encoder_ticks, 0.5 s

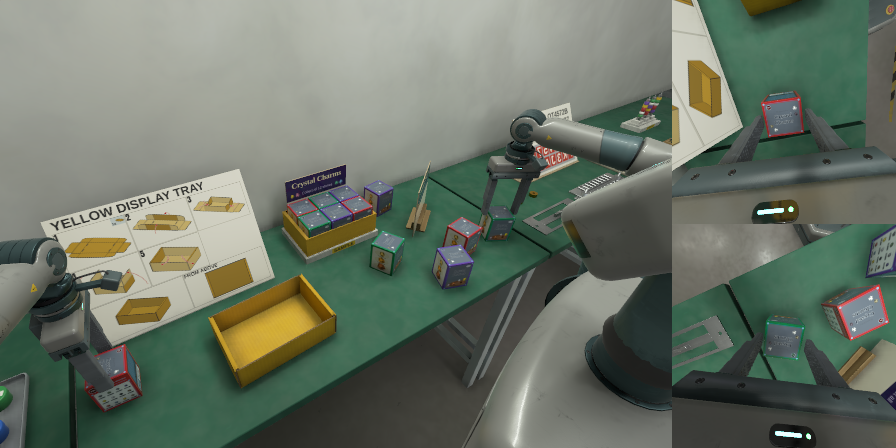R joints 83 98 -80 105 -88 93 -130, 385 -659 894, 0 0 -100, 68 73 0, 78. L joints 101 46 -104 84 -81 85 -69, 676 344 892, -1 -1 -100, -96 28 1, 77. Torso joints 612. Base. Camera 114 292 1503, 56 -56 -61, -70 -71 0
2992,3162,1140,3244,1042,3103,570,78,3193,2567,867,3004,1122,3012,1262,77,612,0,0,2048

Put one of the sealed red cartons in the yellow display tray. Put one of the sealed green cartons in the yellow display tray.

2979,3163,1127,3245,1038,3079,568,72,3186,2568,856,3010,1114,2992,1266,71,612,0,0,2048
